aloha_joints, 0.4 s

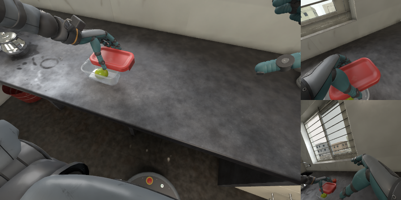R joints 46 60 2 144 -101 61 -97, 353 -81 358, 23 87 -43, 91 -4 42, 96, tips 15 -12 123, 21 106 124, 4 106 125, -13 107 122, -28 104 102. L joints -29 138 -13 98 40 24 108, 485 311 109, 7 -38 -92, -99 5 -9, 94, tips 15 12 123, 21 -96 126, 4 -96 125, -12 -96 121, -28 -97 106. Torso joints 676. Camera 120 24 464, 52 18 -84, 33 -94 0
[-0.504, 2.401, -0.228, 1.705, 0.695, 0.420, 1.888, 0.97, 0.015, 0.012, 0.123, 0.021, -0.096, 0.126, 0.004, -0.096, 0.125, -0.012, -0.096, 0.121, -0.028, -0.097, 0.106, 0.800, 1.052, 0.030, 2.505, -1.760, 1.065, -1.697, 1.00, 0.015, -0.012, 0.123, 0.021, 0.106, 0.124, 0.004, 0.106, 0.125, -0.013, 0.107, 0.122, -0.028, 0.104, 0.102, 0.676]

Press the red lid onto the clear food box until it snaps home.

[-0.512, 2.394, -0.244, 1.674, 0.686, 0.449, 1.889, 0.82, 0.014, -0.015, 0.127, 0.021, -0.081, 0.127, 0.004, -0.090, 0.125, -0.012, -0.091, 0.122, -0.028, -0.103, 0.102, 0.800, 1.053, 0.030, 2.505, -1.760, 1.065, -1.697, 1.00, 0.015, -0.012, 0.123, 0.021, 0.106, 0.124, 0.004, 0.106, 0.125, -0.013, 0.107, 0.122, -0.028, 0.104, 0.102, 0.676]
